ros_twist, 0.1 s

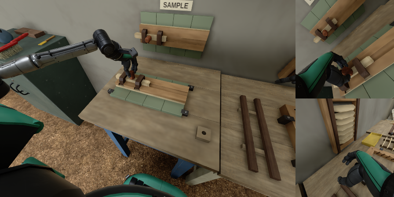R 639 -339 142, 58 27 -77, 42 -91 0, 48, tips 15 15 125, 24 78 125, 6 78 125, -10 40 66, -21 39 59. L 535 299 97, -1 1 -100, -100 7 1, 23, tips 16 -27 124, 23 -65 125, 6 -65 124, -9 -40 58, -21 -40 53. Base. Head 22 44. Camera 123 30 466, 59 27 -77, 37 -93 -4

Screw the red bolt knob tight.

right_twist: {linear: {x: 0.000, y: 0.000, z: 0.000}, angular: {x: 0.00, y: 0.00, z: 0.00}}
right_gripper: {position: 0.048}
right_thumb: {thumb_x: 0.000, thumb_y: 0.000, thumb_z: 0.000}
right_index: {index_x: 0.000, index_y: 0.000, index_z: 0.000}
right_middle: {middle_x: 0.000, middle_y: 0.000, middle_z: 0.000}
right_ring: {ring_x: 0.000, ring_y: 0.000, ring_z: 0.000}
right_little: {little_x: 0.000, little_y: 0.000, little_z: 0.000}
left_twist: {linear: {x: 0.000, y: 0.000, z: 0.000}, angular: {x: -0.02, y: -0.02, z: -1.67}}
left_gripper: {position: 0.008}
left_thumb: {thumb_x: 0.000, thumb_y: 0.000, thumb_z: 0.000}
left_index: {index_x: 0.000, index_y: 0.000, index_z: 0.000}
left_middle: {middle_x: 0.000, middle_y: 0.000, middle_z: 0.000}
left_ring: {ring_x: 0.000, ring_y: 0.000, ring_z: 0.000}
left_little: {little_x: 0.000, little_y: 0.000, little_z: 0.000}
cmd_vel: {linear: {x: 0.000, y: 0.000}, angular: {z: 0.00}}
head: {pan: 0.00, tilt: 0.00}
